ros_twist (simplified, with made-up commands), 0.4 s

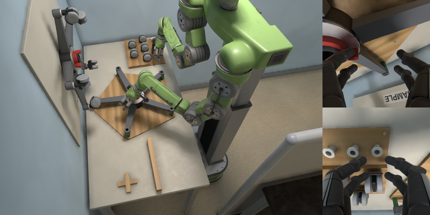R 174 -523 48, 24 -2 -97, 8 100 0, 34, tips 19 -25 147, 18 25 146, -18 25 146, -18 -25 146. L 457 -146 92, 48 -19 -86, 64 75 19, 80, tips 18 47 147, 18 -49 146, -18 -47 147, -18 46 146. Base. Camera 499 719 1259, -16 -54 -82, -96 28 1

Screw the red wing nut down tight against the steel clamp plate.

right_twist: {linear: {x: 0.001, y: 0.000, z: -0.001}, angular: {x: 0.00, y: 0.00, z: 0.00}}
right_gripper: {position: 0.034}
right_thumb: {thumb_x: 0.000, thumb_y: 0.000, thumb_z: 0.000}
right_index: {index_x: 0.000, index_y: 0.000, index_z: 0.000}
right_middle: {middle_x: 0.000, middle_y: 0.000, middle_z: 0.000}
right_ring: {ring_x: 0.000, ring_y: 0.000, ring_z: 0.000}
left_twist: {linear: {x: 0.032, y: -0.144, z: -0.001}, angular: {x: 0.00, y: 0.00, z: 0.00}}
left_gripper: {position: 0.076}
left_thumb: {thumb_x: 0.000, thumb_y: 0.000, thumb_z: 0.000}
left_index: {index_x: 0.000, index_y: 0.005, index_z: 0.002}
left_middle: {middle_x: 0.000, middle_y: 0.000, middle_z: 0.000}
left_ring: {ring_x: 0.000, ring_y: 0.000, ring_z: 0.000}
cmd_vel: {linear: {x: 0.000, y: 0.000}, angular: {z: 0.000}}
